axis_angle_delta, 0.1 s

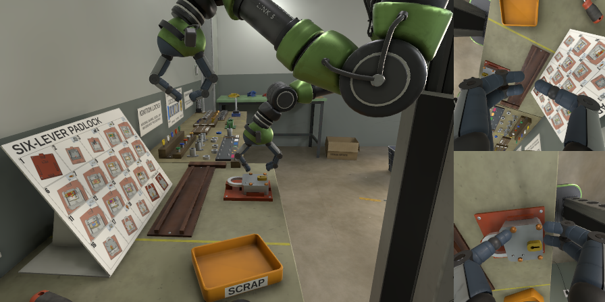R 296 -195 57, -5 0 -100, -100 1 5, 47, tips 0 -36 135, 12 28 130, -12 28 130. L 456 58 305, 0 0 -100, 95 33 0, 15, tips 0 17 129, 12 -15 131, -12 -15 131. Base. Camera 330 602 372, 8 -95 -30, -100 -8 -2

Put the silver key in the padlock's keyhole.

right position: 0.0 0.0 0.3; rotation: -0.13 0.99 0.03 0.4; gripper: 4.2; thumb: 0.0 0.6 -0.4; index: 0.0 0.0 0.0; middle: 0.0 0.0 0.0
left position: 0.0 0.0 0.0; gripper: 1.5; thumb: 0.0 -0.1 0.0; index: 0.0 0.0 0.0; middle: 0.0 0.0 0.0
base: 0.0 0.0 0.0
